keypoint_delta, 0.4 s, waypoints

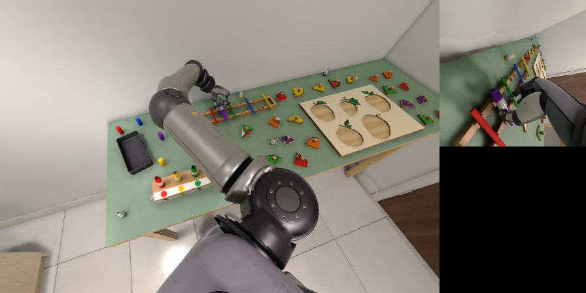R 11 540 537, 9 96 -26, 95 0 33, 14, tips 13 21 104, 13 58 105, 5 36 62, -9 34 55. Base. Head -48 58. Camera 579, 0 85 52, 100 0 0

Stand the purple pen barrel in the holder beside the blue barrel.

R500513499496500499504500502t500499500i500500501m500500501r500500501 B500500500 E500500
